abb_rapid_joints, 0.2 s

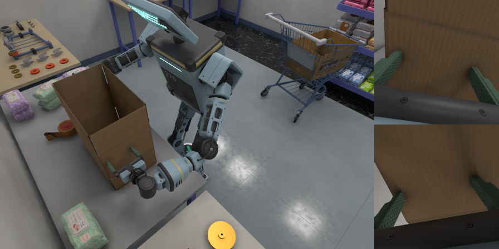R joints 69 36 -35 40 139 -99 83, 567 -298 250, 0 100 2, -100 0 -1, 110. L joints 63 27 -30 58 129 -83 93, 581 163 255, 0 -100 0, -100 0 -1, 110. Torso joints 473. Base. Camera 753 810 1098, -46 -51 -73, -74 67 -1
T_ROB_R: MoveAbsJ [69.0,36.2,-34.6,39.9,138.6,-99.3,83.4], vmax, fine, tool0;
T_ROB_R: g_MoveTo 110.0;
T_ROB_L: MoveAbsJ [63.3,27.4,-30.1,57.6,129.4,-82.6,92.8], vmax, fine, tool0;
T_ROB_L: g_MoveTo 109.7;
Set_torso [473.3];
Set_base [0.0,0.0,0.0];

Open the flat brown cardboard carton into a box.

T_ROB_R: MoveAbsJ [68.8,36.5,-34.5,39.7,138.4,-98.4,83.0], vmax, fine, tool0;
T_ROB_L: MoveAbsJ [62.5,28.5,-29.4,57.3,129.4,-84.4,92.4], vmax, fine, tool0;
Set_base [0.0,-0.1,0.0];
